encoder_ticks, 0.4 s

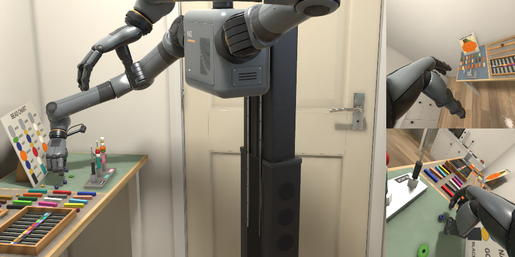R joints 20 52 -22 54 103 -70 -93, 500 -453 37, 1 6 -100, 38 92 6, 12, tips 17 26 107, 26 66 109, 6 44 75, -13 40 66. L joints 81 117 -68 128 -88 56 -143, 464 274 471, 6 -1 -100, -100 0 -6, 96, tips 17 13 122, 29 -106 123, 6 -107 125, -18 -107 121. Torso joints 803. Base. Camera 723 1416 639, -36 -90 -23, -93 38 -2
2281,2642,1795,2661,3222,1254,986,12,17,26,107,26,66,109,6,44,75,-13,40,66,2969,3385,1278,3503,1051,2690,419,96,17,13,122,29,-106,123,6,-107,125,-18,-107,121,803,0,0,2048

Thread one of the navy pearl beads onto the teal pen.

2309,2594,1790,2569,3209,1257,928,12,17,26,107,26,66,108,6,44,74,-13,40,67,2969,3386,1278,3503,1051,2690,419,96,17,13,122,29,-106,123,6,-107,125,-18,-107,121,803,0,0,2048
